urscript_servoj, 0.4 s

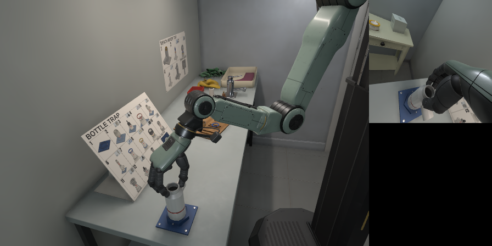R joints -25 17 101 4 -81 -5, 605 282 138, 0 0 -100, 86 52 0, 35, tips 19 29 149, 31 83 150, 8 84 149, -13 50 69. Torso joints 735. Base. Camera 487 779 617, 11 -88 -47, -99 -7 -10
servoj([-0.4367, 0.3002, 1.7544, 0.0675, -1.4151, -0.0923])
rq_move(178)
set_thumb([0.019, 0.029, 0.149])
set_index([0.031, 0.083, 0.150])
set_middle([0.008, 0.084, 0.149])
set_ring([-0.013, 0.050, 0.069])
set_torso([0.735])
set_base([0.000, 0.000, 0.0000])

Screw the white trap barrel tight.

servoj([-0.5873, 0.3140, 1.7289, -0.3597, -1.4974, 0.5478])
rq_move(211)
set_thumb([0.021, 0.035, 0.148])
set_index([0.030, 0.079, 0.149])
set_middle([0.008, 0.081, 0.148])
set_ring([-0.013, 0.051, 0.069])
set_base([0.000, 0.000, -0.0001])
